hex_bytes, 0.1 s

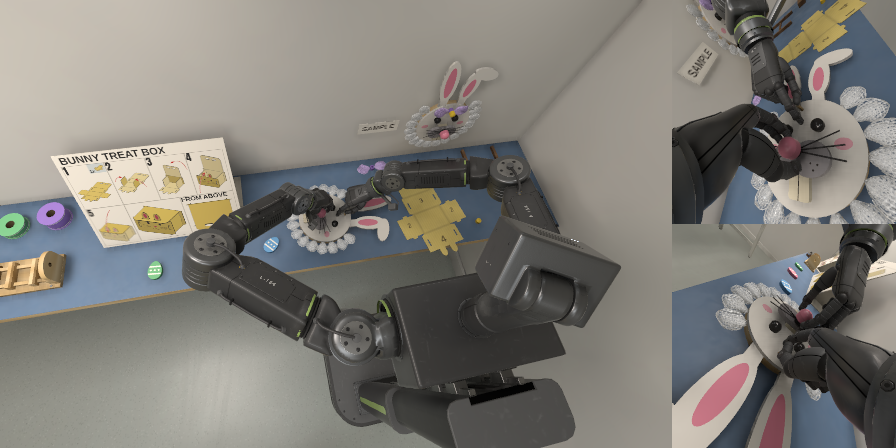R 121 996 494, -4 100 -1, -99 -4 -14, 0, tips 28 66 79, 24 92 102, 5 34 54, -9 31 49, -19 31 46. L 15 962 466, -3 100 -2, -76 -4 -65, 32, tips 13 -17 104, 20 -61 105, 5 -62 105, -8 -33 54, -18 -32 48. Base. Camera 1019, 6 91 41, 100 -7 0

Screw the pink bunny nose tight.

800800800800800800FFF8008008008008008008008008008008008008008008007FF8048007EB80C5BF9A88008008008008008008008008008018008127FD80480F800800800
